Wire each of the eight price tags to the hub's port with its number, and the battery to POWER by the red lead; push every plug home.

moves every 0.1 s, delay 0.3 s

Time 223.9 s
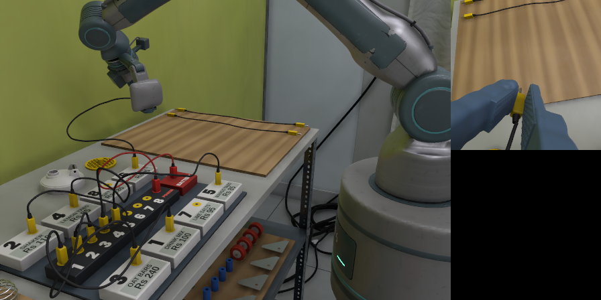C521 R455567503526581553559530425011e525477449

R503497441489514517500
R502497442489514517500
R502497442489514517500
R502496442489514517500
R502496441490514517500
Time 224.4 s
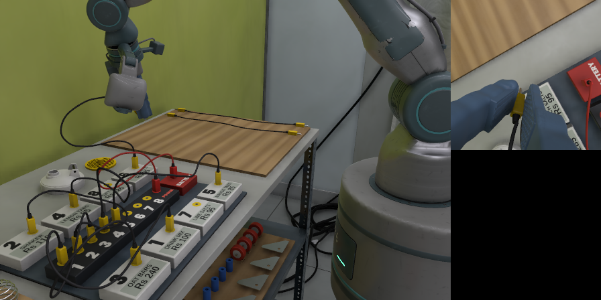C521 R457566472509594533528529408011e538465440

R502497441490514517500
R502501442490513516500
R502506444490512516500
R502517450491511514500
R502530460492509511500
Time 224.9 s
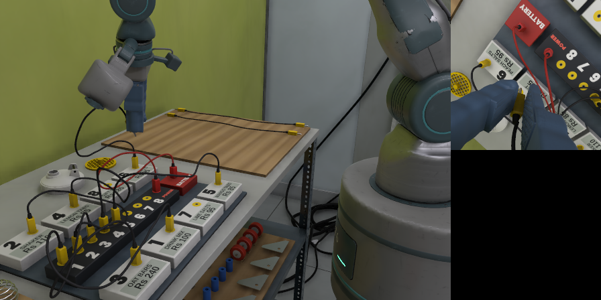C521 R457565442485597517496516401011e551457432

R501537473494506508500
R501535486497503505500
R501525494
R501511499
hold
